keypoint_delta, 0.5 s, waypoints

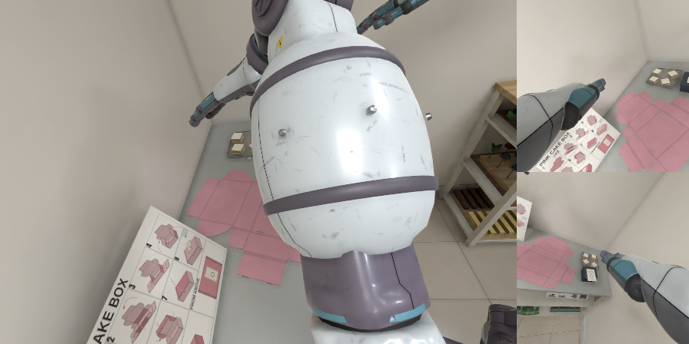R 369 286 752, -1 100 1, -87 -2 49, 35, tips 72 128 92, 37 177 120, 6 190 126. L -57 280 386, 0 100 0, 88 0 -48, 34, tips 72 -128 92, 37 -174 124, 6 -190 126. Base. Camera 1549, -12 69 71, 99 17 0

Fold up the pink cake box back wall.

R529593579487502501499499502t500500500i500500500m500500500 L500501500497500502505500498t500500500i500497495m500501500 B500500500
